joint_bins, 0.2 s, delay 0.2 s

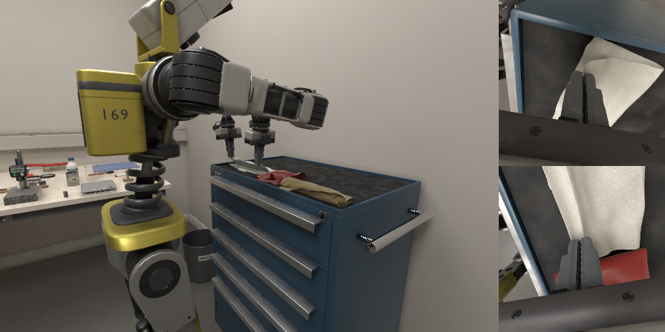R joints 82 1 -83 82 -100 87 -11, 420 103 449, 3 14 -99, 100 1 4, 2. L joints 106 69 -113 107 -81 75 -54, 419 315 448, 3 -14 -99, 100 3 3, 2. Torso joints 484. Base. Camera -117 -626 614, 55 81 -20, 83 -56 0

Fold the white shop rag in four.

134 126 132 121 133 133 123 8 132 124 133 121 133 136 126 8 128 128 128 128
